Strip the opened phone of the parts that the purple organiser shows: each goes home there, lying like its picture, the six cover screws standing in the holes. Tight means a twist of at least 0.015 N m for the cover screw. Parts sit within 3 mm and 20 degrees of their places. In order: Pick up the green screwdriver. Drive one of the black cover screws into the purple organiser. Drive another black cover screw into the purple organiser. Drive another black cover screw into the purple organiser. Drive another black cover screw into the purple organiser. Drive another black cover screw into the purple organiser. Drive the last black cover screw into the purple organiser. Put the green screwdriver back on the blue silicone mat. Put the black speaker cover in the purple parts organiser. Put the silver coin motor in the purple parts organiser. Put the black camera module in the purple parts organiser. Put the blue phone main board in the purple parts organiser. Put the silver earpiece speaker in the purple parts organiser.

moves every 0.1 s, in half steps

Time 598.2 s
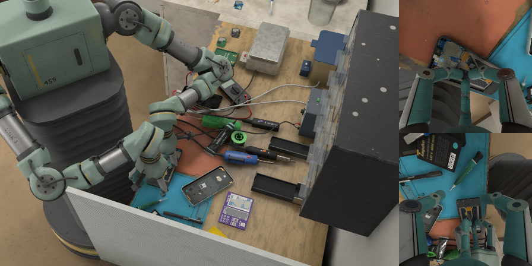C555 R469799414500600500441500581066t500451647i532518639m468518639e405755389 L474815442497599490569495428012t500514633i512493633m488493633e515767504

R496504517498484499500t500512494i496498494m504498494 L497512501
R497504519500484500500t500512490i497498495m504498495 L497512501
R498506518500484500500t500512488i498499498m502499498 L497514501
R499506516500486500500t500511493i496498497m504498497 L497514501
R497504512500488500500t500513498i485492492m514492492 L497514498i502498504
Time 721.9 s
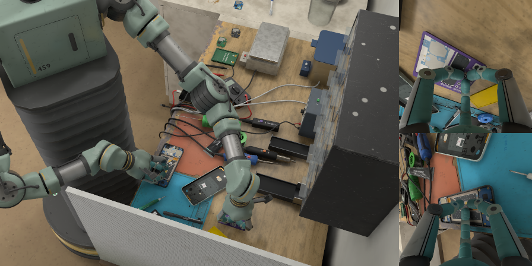C555 R473812432564573524432568474008t500488646i511506647m489506647e376756384 L534816390500600500567500426008t500512632i511494632m490494632e510740455

Li495503497m505503497
Rm499511502 Li495503497m505503497
Rm499511503
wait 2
Ri502511502
Li496502497m504503497
Lt500499499i498501499m502501499
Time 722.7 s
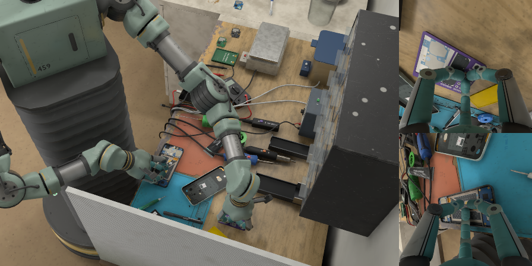C555 R473812432564573524432568474008t500488646i510506646m490506646e376756384 L534816390500600500567500426006t500511632i509495631m490494632e510740455

Lt500501500i501500500m499500500
Ri502510503 Lt500502500i502499500m498499500
Lt500503500
Li502498500
Li502499501m498499501
Rm497511503 Lt500501501i502499501
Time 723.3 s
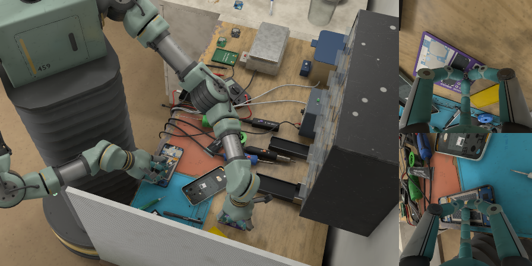C555 R473812432564573524432568474008t500488646i510506646m490506646e376756384 L534816390500600500567500426012t500514632i512493632m488493632e510740455

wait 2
R494510501 L497492501t500507500i506496500m494496500
R494506501 L497484501
R494500501 L499468502
R494496498 L497454505500498500500i503498501
R494492498e498500499 L487446520500490500500
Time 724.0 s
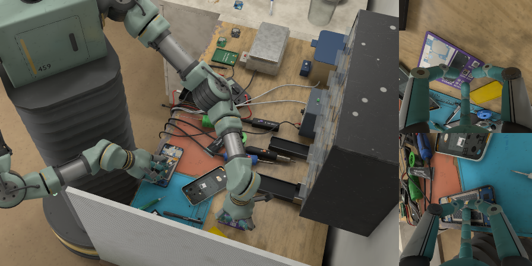C555 R474812432563573524431568474010t500488646i510509647m490509647e376756384 L534812390500600500567500426026t500522633i518489632m482489632e512739456

R495492497i503507502m497508502e499498497 L473448542498480499500m499500500
R497492493i503505502m497506502 L455464573498464499500
R502492489i502504501m498504501 L441478598498452499500
R504496486i501502500m499503500 L434488612498444499500
R507500485i500501500m501501500 L430492615498442499500
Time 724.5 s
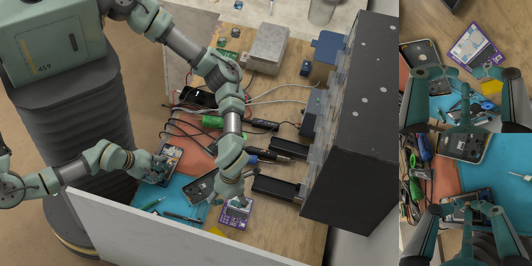C555 R474810431563574524431567474017t500488646i511514649m488514649e376755383 L525806405502600499584498445028t500522633i519489633m481489632e521740476

R505506489i499499499m502500499 L430494615499442497500
R503510492i499498499m502499499 L429494613499442497500
R499514497i500497499m502498499 L430494615499442497500
R498516499i501497500m501498499 L430494615498440499500e509492589
R497516501i502497501m500498500 L430496615498442499500
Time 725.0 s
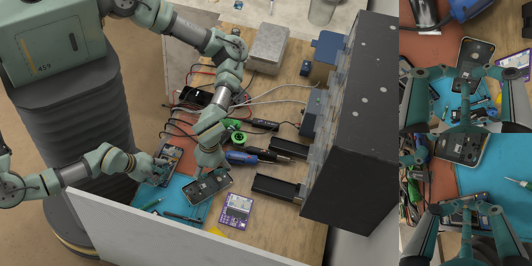C555 R475812429563574524431567474008t500488646i509509646m491509646e377755383 L511805429505600499599495485028t500522633i519489633m481489632e526738498

R497518501i503497501m499498500 L429496609498444499500
Ri504499502m498500502 L425500594498454499500
L419504576500466500500
Ri504504503m496504503 L414510556500480500500
Ri505505503m496505503 L412512540
